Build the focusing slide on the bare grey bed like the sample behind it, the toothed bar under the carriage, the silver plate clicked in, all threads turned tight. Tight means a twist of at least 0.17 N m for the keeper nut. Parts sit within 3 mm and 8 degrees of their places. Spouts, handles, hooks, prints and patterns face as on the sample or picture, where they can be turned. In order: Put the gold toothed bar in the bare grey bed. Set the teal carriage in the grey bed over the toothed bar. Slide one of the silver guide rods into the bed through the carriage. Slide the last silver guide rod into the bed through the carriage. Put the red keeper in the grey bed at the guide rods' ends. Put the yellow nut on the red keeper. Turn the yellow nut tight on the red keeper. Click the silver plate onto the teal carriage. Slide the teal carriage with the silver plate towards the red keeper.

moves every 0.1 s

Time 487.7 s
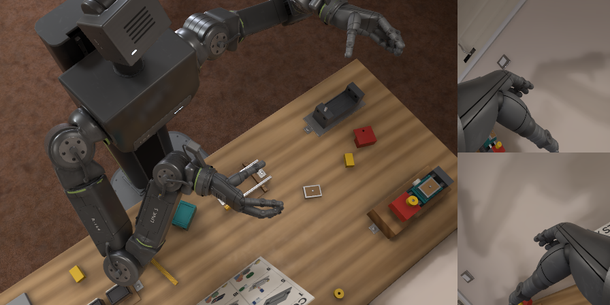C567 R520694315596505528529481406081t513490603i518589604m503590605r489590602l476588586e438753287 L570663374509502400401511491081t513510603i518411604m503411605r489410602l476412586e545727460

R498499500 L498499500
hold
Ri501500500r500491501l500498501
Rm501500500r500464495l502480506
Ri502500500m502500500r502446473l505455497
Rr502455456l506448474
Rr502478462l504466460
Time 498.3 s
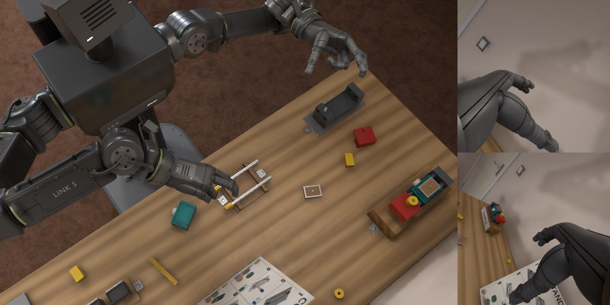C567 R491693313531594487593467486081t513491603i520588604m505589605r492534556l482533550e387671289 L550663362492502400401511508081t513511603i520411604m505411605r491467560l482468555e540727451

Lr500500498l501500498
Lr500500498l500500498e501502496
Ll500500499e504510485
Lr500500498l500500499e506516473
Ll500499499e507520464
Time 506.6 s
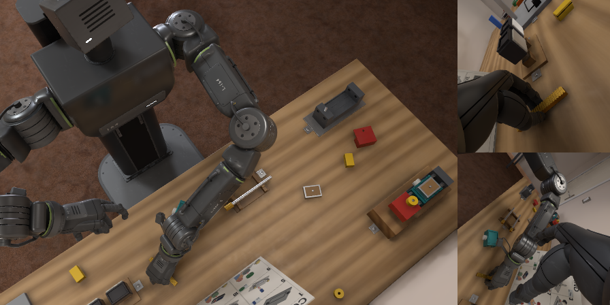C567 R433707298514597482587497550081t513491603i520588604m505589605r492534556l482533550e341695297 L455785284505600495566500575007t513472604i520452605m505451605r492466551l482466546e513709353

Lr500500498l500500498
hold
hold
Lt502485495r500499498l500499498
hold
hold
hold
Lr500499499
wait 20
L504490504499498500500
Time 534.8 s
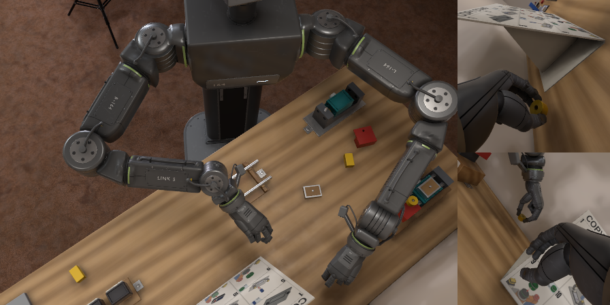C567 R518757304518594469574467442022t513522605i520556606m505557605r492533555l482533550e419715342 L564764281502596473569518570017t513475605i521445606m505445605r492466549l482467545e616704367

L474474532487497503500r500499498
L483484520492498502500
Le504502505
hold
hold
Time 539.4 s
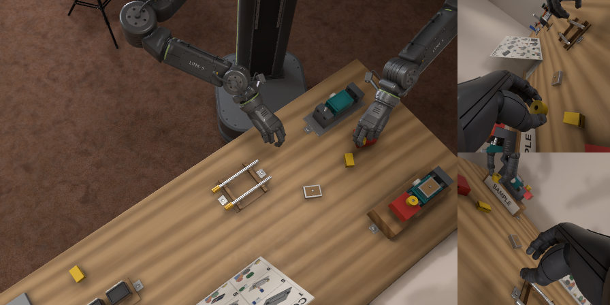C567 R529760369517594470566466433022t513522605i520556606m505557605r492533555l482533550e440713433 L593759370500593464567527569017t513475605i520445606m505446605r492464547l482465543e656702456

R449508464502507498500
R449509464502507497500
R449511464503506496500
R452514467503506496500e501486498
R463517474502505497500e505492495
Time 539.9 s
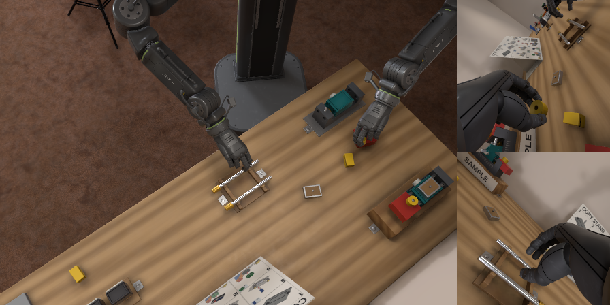C567 R506765353520594472558466426022t513522605i520556606m505557605r492533555l482533550e437709436 L593758370500593464567527569017t513475605i520445606m505446605r492464547l482465543e656702456

R475519483501504498500e507498493
R488515492
hold
R499501500
hold
hold
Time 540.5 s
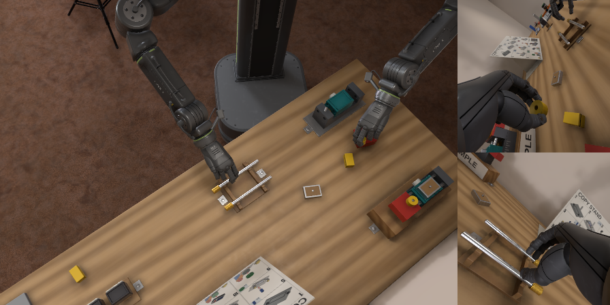C567 R500771349520594472555466424022t513522605i520556606m505557605r492533555l482533550e438709435 L593758370500593464567527569017t513475605i520445606m505446605r492464547l482465543e656702456

R506511502500501501500
R510521503500502501500t500504500i500496500m500497500
R509525503t500506500i500494500m500495500 Lt502487496
R505520502t500506500i500494500m500495500
R501512502t500506500i500493500m500495500
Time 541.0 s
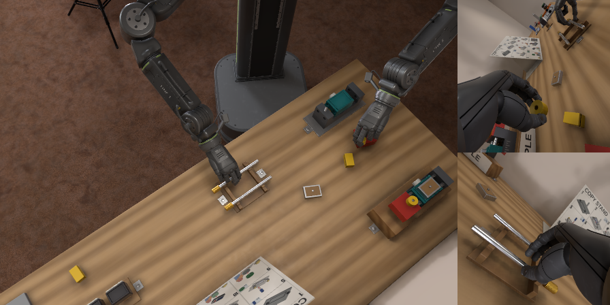C567 R502778349519594472554466423013t513527605i520552606m505553605r492533555l482533550e440716434 L593758370500593464567527569017t513475605i520445606m505446605r492464547l482465543e656702456

R500506501i500493500m500495500
R500502501t500500499i500493500m500495500
Ri500496499m500494499
Rt500502499m500498499
Rt500509498i499495498r500500499l500500499
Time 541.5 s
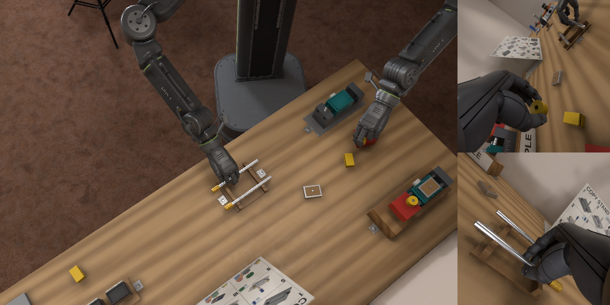C567 R502780349519594472554466423008t513526605i520546606m506546605r492533555l482533550e440717434 L593758370500593464567527569017t514475605i520445606m505446605r492464547l482465543e656702456

Rt501514497i499494498m500499499r500500497l500500498
Rm500498499l501500498
Rt501511497m499496498l501500498
R501492501r500500498l501500498 L498496504502499501500
R501481501i498493497r500500498 L495490508506497502500
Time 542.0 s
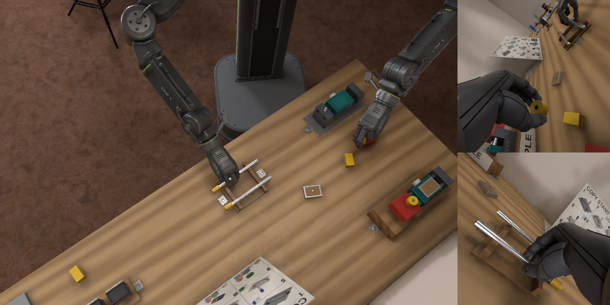C567 R502779349519594472554466423006t513529605i521546606m505547605r492533552l483533548e440717434 L593758370500593465567527570017t514475605i520445606m505446605r492464547l482465543e656702456

R506466505 L490483512511495503500
R513455511r500500498l500500498 L486478516515493504500
R527454519500499500500 L485477517516492504500
R540463526 L488479516514493503500
R550476532i498494498r500501498l500501498 L492485512510495502500
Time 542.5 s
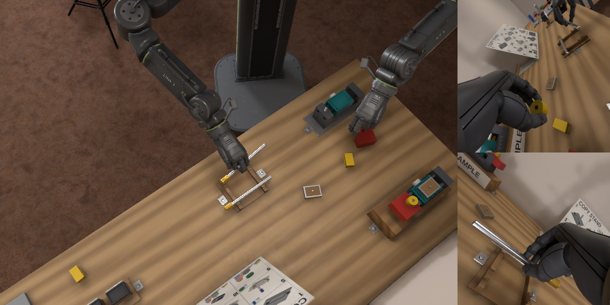C567 R510763354519594472554466423006t512529605i521546606m505548605r492533550l482533545e437712435 L588750377498599483558515580017t514475605i520445606m505446605r492464547l482465543e654695455

R556486535e513509490 L496492506
R557494536e519511486
R557502537500499499500e524516484 L499499501501500500500
R555512537e527521484
R553521535t502511497i498493498r500501499l500501499e531526484 Lt500487496i499509497m500505498
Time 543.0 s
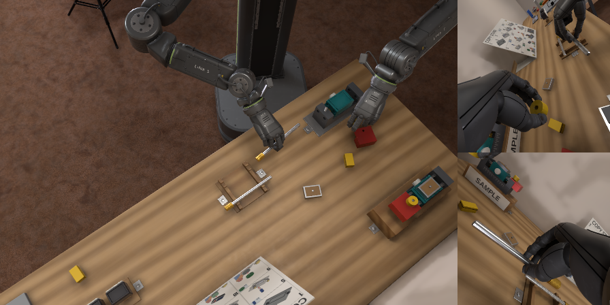C567 R535762369519594472554466423006t512529605i521546606m505548605r492534548l482534544e445718430 L586748378497599489556511582017t514475605i520445606m505446605r492464547l482465543e653694454

R546526530e530527487
R537528524e526526491
R524522517e519520495
R512513510e510511498
hold
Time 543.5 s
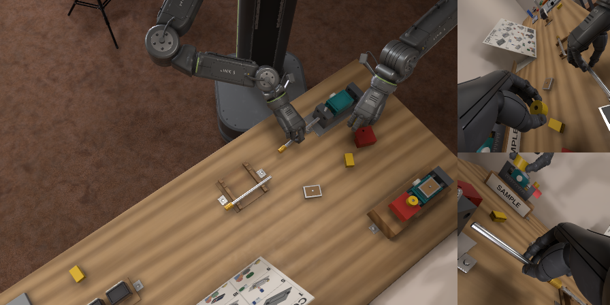C567 R550772378520594472555466423006t512528605i521546606m505547605r492535547l482535543e455727426 L587748378497599489556511582017t513476605i521445605m505446605r492464547l482465543e653694454

hold
hold
hold
hold
R501499502499503500500
R503498503499506500500
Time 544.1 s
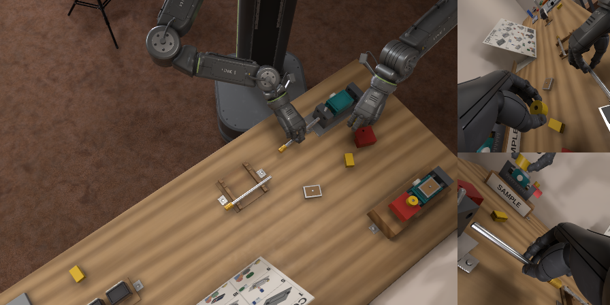C567 R550772379519594472553466423006t512528605i521545606m505547605r492535547l482535543e456728426 L586748378497599489556511582017t513476605i521445605m505446605r492464547l482465543e653694454

R505498504499507500500
R505498504500507500500
R504499504
R503499503 Lt502486497m500504499
R503499503
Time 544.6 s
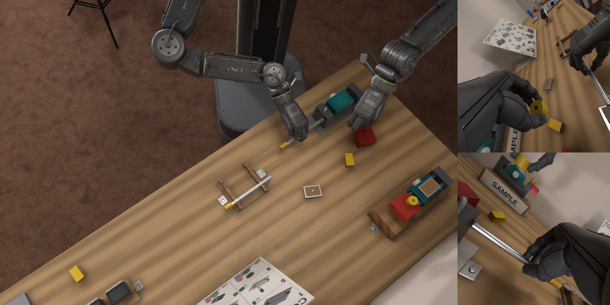C567 R552772380517594470547466419006t512528605i521545606m505547605r492535547l482535543e459730425 L587748378497599489556511582017t513476605i521445605m505446605r492464547l482465543e653694454

R504499504
R504499504
R504499504t503511497m500497499r499501500
R502499503
hold
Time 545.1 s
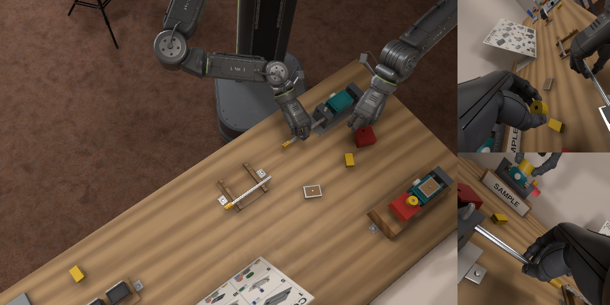C567 R554772381517594470548466419006t513528605i521546606m505548605r491536547l482535543e460731425 L587748378497599489556511582017t513475605i521445605m505445605r492464547l482465543e653694454

hold
hold
R505499505
R510499509499501501500 Lt503486495i498509497m500505498
R517499514
R520499516e519504494
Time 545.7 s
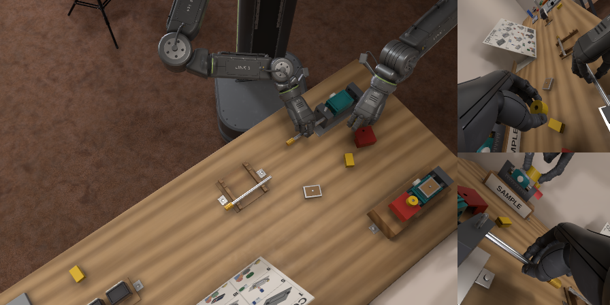C567 R558772384516594470547466419006t513528605i521546606m505548605r491536547l482535543e463732424 L587748378497599489556511582017t514475605i520445605m505446605r492464547l482465543e653694454

R521499517e520503494
R521499517
R521499517
R519499516 Lt501487496
R512499511
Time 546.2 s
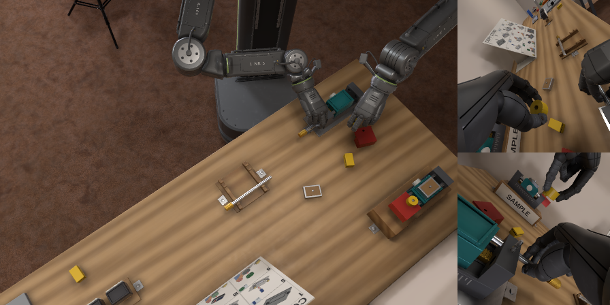C567 R567772390516594469547466419006t513528605i521546606m505548605r491536547l482535543e472734422 L587748378497599489556511582017t514475605i520445605m505446605r492464547l482465543e653694454

hold
R501499502
hold
hold
Rt501506499i499496499m500498500
R498499500t500501500i500499500m500499500
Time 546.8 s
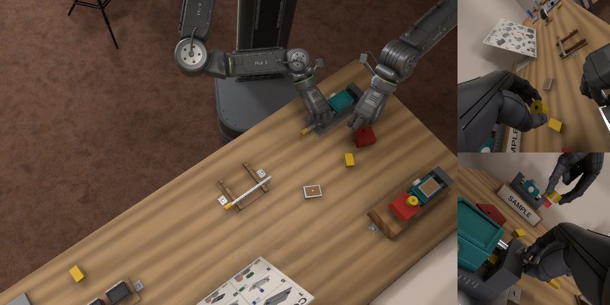C567 R568772391516594470547466419007t513528605i521546606m505548606r491536547l482535543e474735422 L587748378497599489556511582017t514475605i520445605m505446605r492464547l482465543e653694454

R497499499t500499500i500501500m500501500
R494499497500499500500t500499500i500502500m500502500 Lt500486497
R485499491500498500500t500498499i500503499m500503499
R474499482500496499500t500497500i500503500m500503500
R462499474500495499500t500493499i499511499m500508499r500500501l500499503e461485507
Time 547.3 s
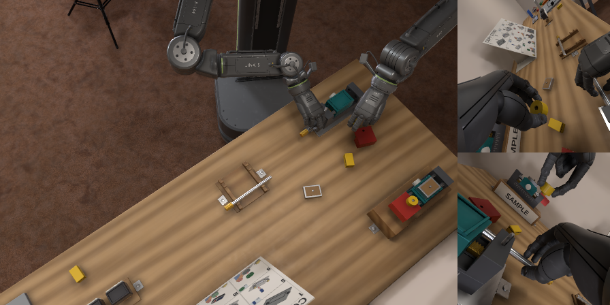C567 R562772387517594470550466420013t513525605i521549606m505551605r491536547l482535543e469733423 L587748378497599489556511582017t513476605i520445605m505446605r492464547l482465543e653694454

R456499471500494499500t500495499i499509499m500507500r500498505 L499499501
R457502482500494500500t500497499i499507499m500505500l500498505
R466505496i500502500r500499503
R487505510500497500500t500501500r500500502l500500502
R508503518r500500502l501500501
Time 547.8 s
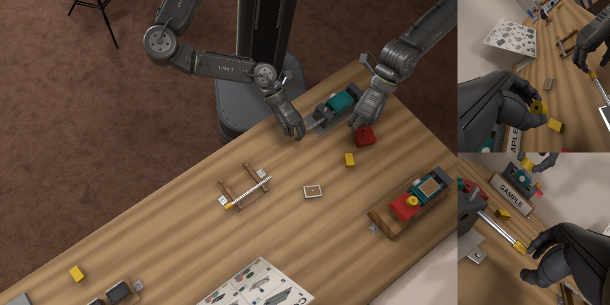C567 R549773383520594471555465424024t513521604i520558606m505557605r491534553l481533548e454729428 L586748378497599489556511582017t513476605i520445605m505446605r492464547l482465543e653694454

R522501521l501500501
R528500522r500500502e523508492
R526499520l500500501e523506492
R523499518l500500501e521505493
R517499514r500500501
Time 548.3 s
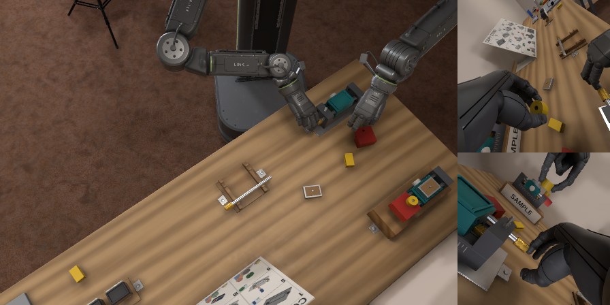C567 R560774391519594471555465424023t513522604i520557606m505557605r491534555l482533549e462732425 L587748378497599489556511582017t513476605i520445605m505446605r492464547l482465543e653694454

R512500510
R506500506
hold
hold
hold
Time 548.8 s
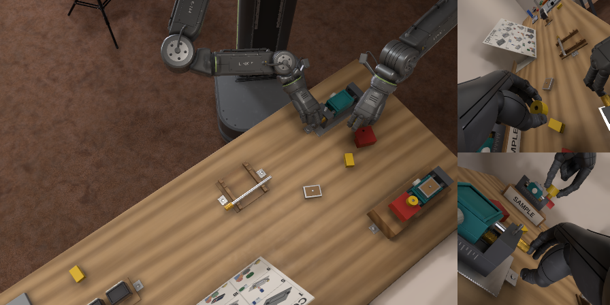C567 R562774392520594472555465424023t513522604i520557606m505557605r491534555l482533550e465734424 L586748378497599489556511582017t513476605i520445605m505446605r492464547l482465543e653694454

R500499501500500500500
Ri500499500
R497499499
R494498497
R488490491
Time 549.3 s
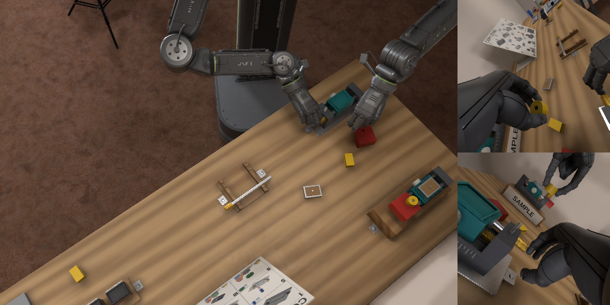C567 R561774392519594472555466424023t513522604i520556606m505557605r491534555l482533550e464733424 L587748378497599489556511582017t513476605i520445605m505446605r492464547l482465543e653694454

R483480484
R476471476
R470467470500499500500e475469502
R465468464499499501500e474468504
R462472461e475469506
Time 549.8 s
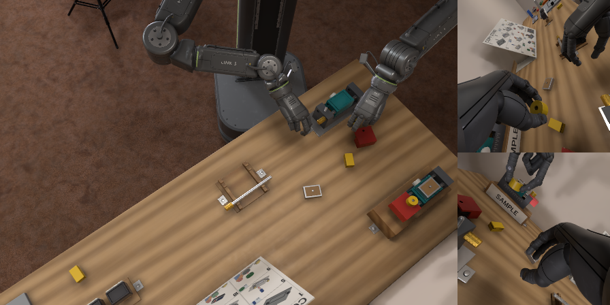C567 R549761379519594471556466425023t513522604i520556606m505557605r491534555l482533550e455723425 L587748378497599489556511582017t513476605i520445605m505446605r492464547l482465543e653694454

R461478459498500502500
R459484458
R459490457498500502500
R458495456
R457499456500499501500 Lt501485495i498508498m500504499
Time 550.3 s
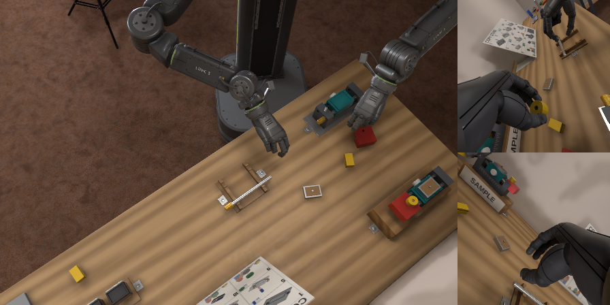C567 R531756360517594470557466425023t513522604i520556606m505557605r491534555l482533550e446715429 L587748378497599489556511582017t513476605i520445605m505446605r492464547l482465543e653694454

R457502456
R457505456501499499500
R459508457501499498500
R461515459501499497500
R465524463501499497500
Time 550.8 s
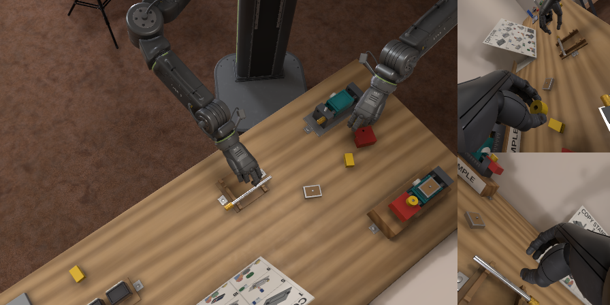C567 R513761341520594473558466426023t513522604i520556606m505557605r491534555l482533550e446710429 L587748378497599489556511582017t513475605i520444606m505445606r492464547l482465543e653694454

R475530475
R486531487
R495523496
hold
hold
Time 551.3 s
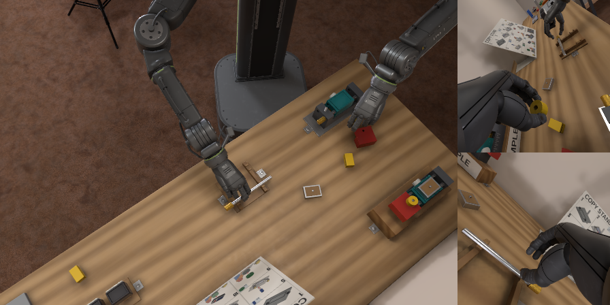C567 R508771336521594473558466426023t513522604i520556606m505557605r491534555l482533550e449719427 L586748378497599489556511582017t513475605i520444606m505445606r492464547l482465543e653694454

hold
hold
R500499502
R503502502500501500500
R509507503500504500500e507492495
R513513503500505500500e511491493
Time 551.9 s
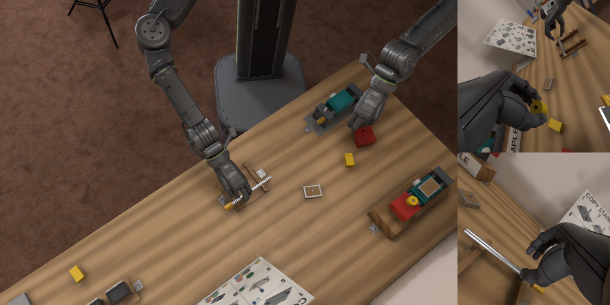C567 R509773336520594473556466424023t513522604i520556606m505557605r491534555l482533550e450718427 L586748378497599489556511582017t513475605i520444606m505445606r492464547l482465543e653694454

R511517503e511496494
R507518502t500504500i500494500m500495500e510503496
R502515502e508507496
R501510502t500504500i500494500m500495500e504507500
R500505502t500504500i500494500m500495500 Lt500487496m500506498
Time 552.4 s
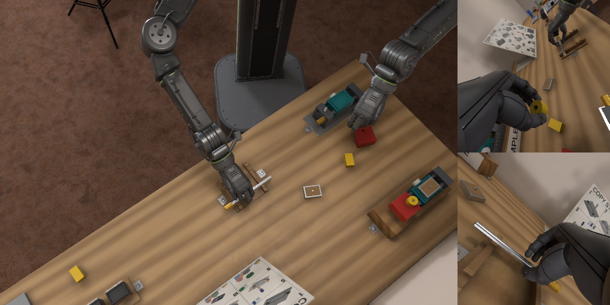C567 R511779336520594472554466423013t513526604i520550606m505552605r491534555l482533550e454718425 L587748378497599489556511582017t513475605i520444606m505445606r492464547l482465543e653694454

R500502502t500504500i500494500m500495500
Rt500504500i500494500m500495500
Rt500500501i500497499m500495500
Rt500499500i500499499m500495500
Rt500504499i499495499m500499499
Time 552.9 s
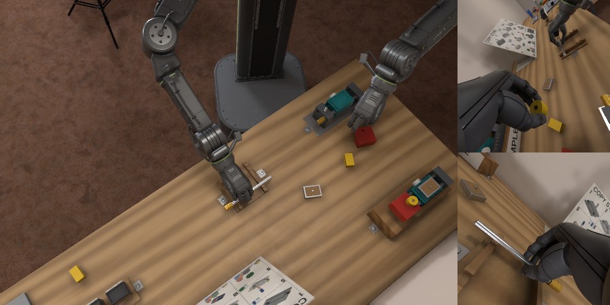C567 R511780336520594472554466423008t513526605i520547606m505546606r491534555l482533550e454719425 L587748378497599489556511582018t512475605i520444606m505445606r492464547l482465543e653694454

Rt501510497i499493498m500498498r500500498l501500499
R500494502t501511497m500498498l501500498
R500484502i498493497m500496498r500500497
R502471505l501500498
R507460511i498493498r500500498l501500498
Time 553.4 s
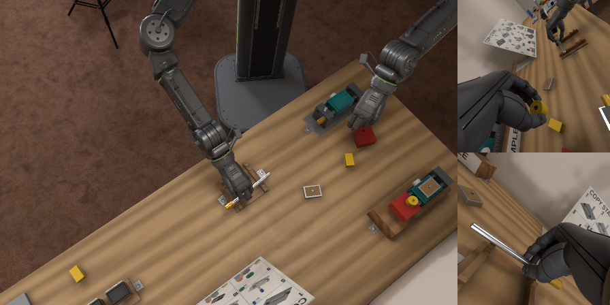C567 R511774336520594472554466423006t512528605i520545606m506547605r491534552l482533547e452716425 L586748378497599489556511582018t512475605i520444606m505445606r492464547l482465543e653694454

R514457521r500500498
R522462533
R529472543r500500498l500500498
R533481549
R534489551
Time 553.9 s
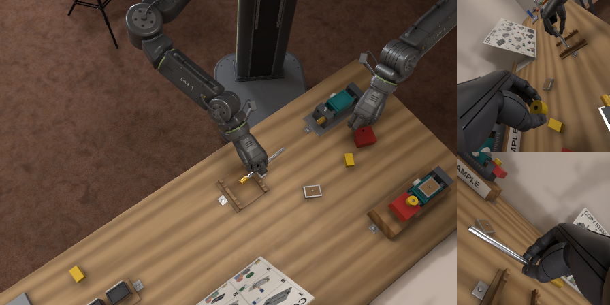C567 R522760352519594472554466423006t512527605i521545606m506547605r492534550l482533545e445711429 L587748378497599489556511582018t512475605i520444606m505445606r492464547l482465543e653694454

R535495551t502510497r500501498l500501499
R536501551
R536507551e506516498
R534514550e510517496 Lt502487496
R532522547
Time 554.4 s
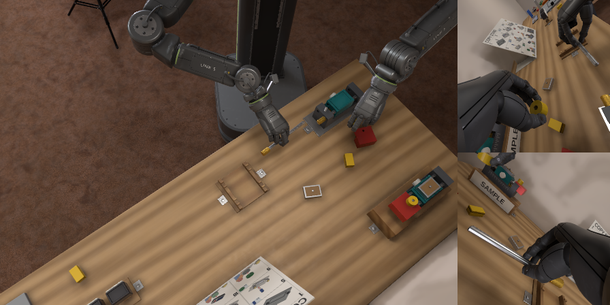C567 R538763373520594472554466423006t512527605i521545606m506547605r492534548l482534544e446718430 L587748378497599489556511582018t513475605i520445606m505445606r492464547l482465543e653694454

R528526541500499500500
R522526533
R515520523
R507511513
Rt503510497r500501499l500501499
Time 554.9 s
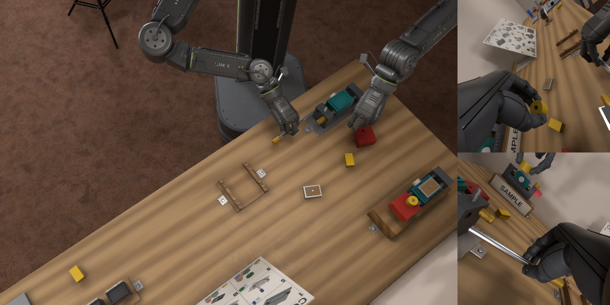C567 R546772384520594472555466424006t512527605i521545606m506547605r492534548l482534544e450727429 L587748378497599489556511582018t513475605i520445606m505446606r492464547l482465543e653694454

hold
hold
R501499501502502498500
R503499502503505496500
R504499503504506495500
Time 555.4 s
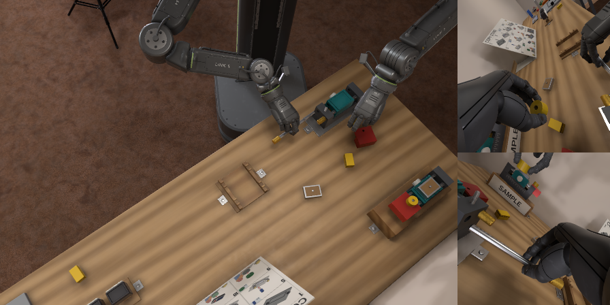C567 R546772385521594474551466421006t513527605i521545606m506547605r492535548l482535543e451728429 L587748378497599489556511582018t513475605i520445606m505446606r492464547l482465543e653694454

R504499504503506496500
R503499503
R503499503
R503500504
R503499504
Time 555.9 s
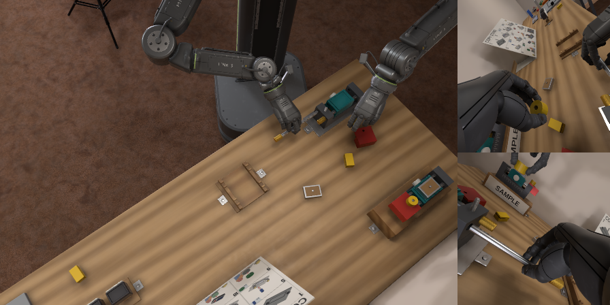C567 R548772386523594475547466418006t513527605i521545606m506547605r492535548l482535543e452730429 L587748378497599489556511582018t513475605i520445606m505446606r492464547l482465543e653694454

R504499504
R504499504
hold
hold
hold
R505499505
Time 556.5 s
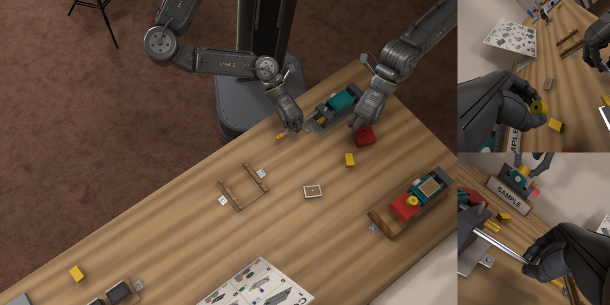C567 R549772387523594475547466418006t513527605i521545606m506547605r492535548l482535543e453731428 L587748378497599489556511582018t513475605i520445606m505446606r492464547l482465543e653694454

R511498509499500500500
R517498514e517503493
R520498516t503511497r500501500 Lt500487496i499508498
R522499517
R522499517
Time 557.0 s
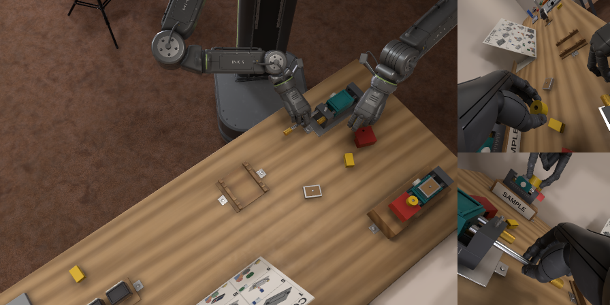C567 R556772392523594474547466419006t513527605i521545606m506547605r492536548l482535543e459733426 L587748378497599489556511582018t513475605i520445606m505446606r492464547l482465543e653694454

R521499517
R519499516
R513499511
hold
hold
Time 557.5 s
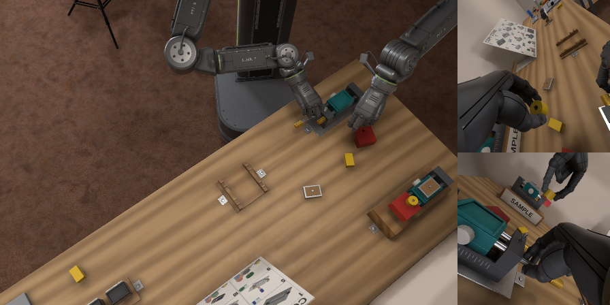C567 R564772397523594474547466419006t513528605i521545606m506547605r492536548l482535543e467736424 L587748378497599489556511582018t513475605i520445606m505446606r492464547l482465543e653694454

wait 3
Rt502506498i499497499m500498499
R498500500t501500500i500499500m500499500
R497500499t500499500i500501500m500501500
R494499498t500499500i500502500m500502500
R485499491499499501500t500498500i500502500m500503500
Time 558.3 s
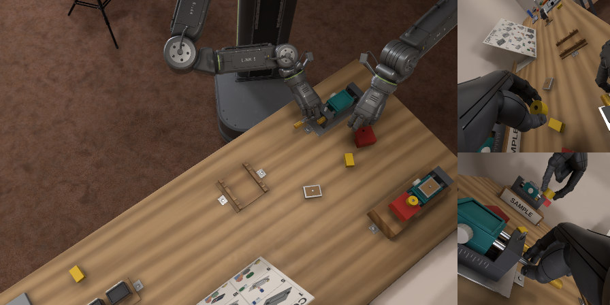C567 R563772396523594474547466419009t513525605i521545606m506548605r492536548l482535543e466735424 L587748378497599489556511582018t513475605i520445606m505446606r492464547l482465543e653694454

R474499483498497502500t500498500i500506501m500504500e476487504
R463499474498496503500t500492499i500515498m500508500r500500501l500500501e466481507
R457499472498495503500i499513498m500507500r500498505l500498504e464479510
R459502482498496503500t500496500i500510498r500499504l500499503
R467505497498497502500t500501500i500503500r500499502
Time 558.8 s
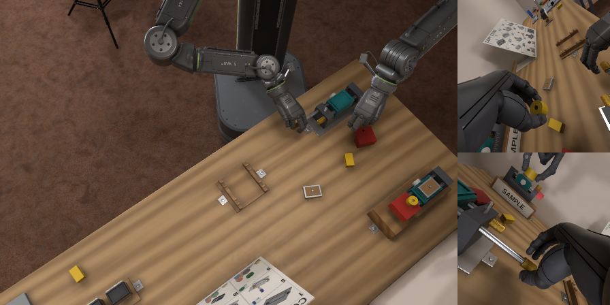C567 R548772387521594472553466422026t513518604i520557605m506556605r492535551l482533546e452729428 L587748378497599489556511582018t513475605i520445606m505446606r492464547l482465543e653694454

R487505510499498501500t500503500r500499503l500500501
R508503518t500503500i500499500l500500502
R522501521r500499503
R527501522i500496499m499500500r500500502l501499503
R528500523i500494499
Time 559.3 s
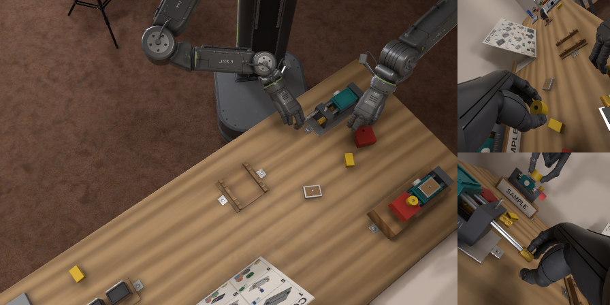C567 R549774392520594472554465423026t513521605i520562606m505558606r492534555l482533548e453731429 L586748378497599489556511582018t513475605i520445606m505446606r492464547l482465543e653694454

R526500522e523507491
R521501519i499492499
R516501515i499491498
Ri499489498
R505502507i499488498m502497499
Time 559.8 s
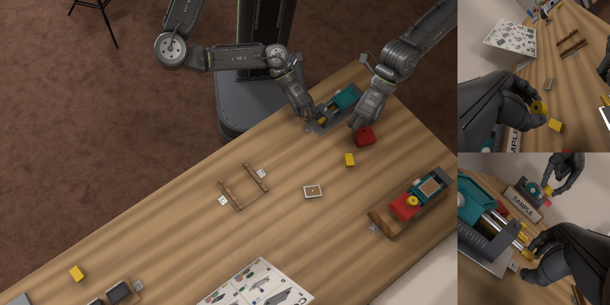C567 R557773398520594471554465423027t513521605i520563606m504559606r492534555l482533550e460734426 L587748378497599489556511582018t513475605i520445606m505446606r492464547l482465543e653693454

Ri499487497
Ri499486497m502497499
Ri499486497
R500502504i499485497m502496499
R493502499i498484496
R486502494 L500499502
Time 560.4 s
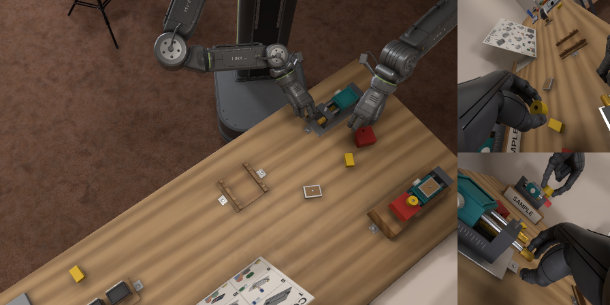C567 R557773397521594471554465423026t513521605i521561606m506558605r492534555l482533550e459733426 L587748378497599489556511582018t513475605i520445606m505446606r492464547l482465543e653693454

R488502496i497483496 Lt502487496m500506497
R495502501i497482495m499500500
R503503506i497481495m499502501
R506503508
R507502509i497480495
